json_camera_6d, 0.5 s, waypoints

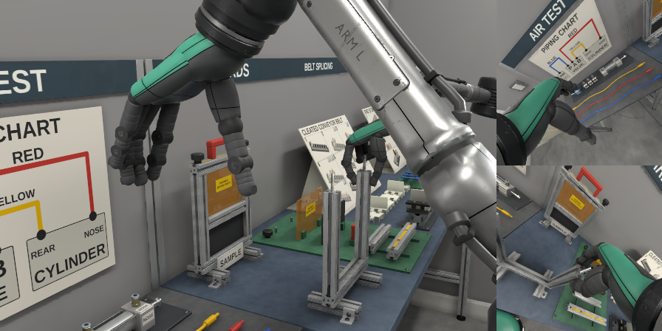R 242 28 995, 1 98 21, -85 -11 52, 22, tips 15 26 125, 24 63 125, 6 63 126, -10 42 56, -22 42 51. L -52 10 452, 2 98 21, 85 9 -51, 96, tips 15 12 123, 21 -106 124, 4 -106 125, -13 -107 122, -28 -104 102. Base. Camera 465, -2 -98 -21
{"right": {"position": [0.242, 0.028, 0.995], "rotation": [-0.534, 0.186, -0.825, -0.846, -0.105, 0.523], "gripper": 0.022, "thumb": [0.015, 0.026, 0.125], "index": [0.024, 0.063, 0.125], "middle": [0.006, 0.063, 0.126], "ring": [-0.010, 0.042, 0.056], "little": [-0.022, 0.042, 0.051]}, "left": {"position": [-0.052, 0.010, 0.452], "rotation": [0.522, -0.195, 0.830, 0.852, 0.091, -0.515], "gripper": 0.096, "thumb": [0.015, 0.012, 0.123], "index": [0.021, -0.106, 0.124], "middle": [0.004, -0.106, 0.125], "ring": [-0.013, -0.107, 0.122], "little": [-0.028, -0.104, 0.102]}, "base": [0.000, 0.000, 0.000]}

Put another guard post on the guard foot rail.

{"right": {"position": [0.243, 0.027, 0.995], "rotation": [-0.532, 0.187, -0.826, -0.847, -0.105, 0.522], "gripper": 0.033, "thumb": [0.015, 0.021, 0.125], "index": [0.024, 0.071, 0.125], "middle": [0.006, 0.071, 0.126], "ring": [-0.010, 0.042, 0.059], "little": [-0.021, 0.040, 0.053]}, "left": {"position": [-0.052, 0.010, 0.452], "rotation": [0.522, -0.195, 0.830, 0.852, 0.091, -0.515], "gripper": 0.096, "thumb": [0.015, 0.012, 0.123], "index": [0.021, -0.106, 0.124], "middle": [0.004, -0.106, 0.125], "ring": [-0.013, -0.107, 0.122], "little": [-0.028, -0.104, 0.102]}, "base": [0.000, 0.000, 0.000]}
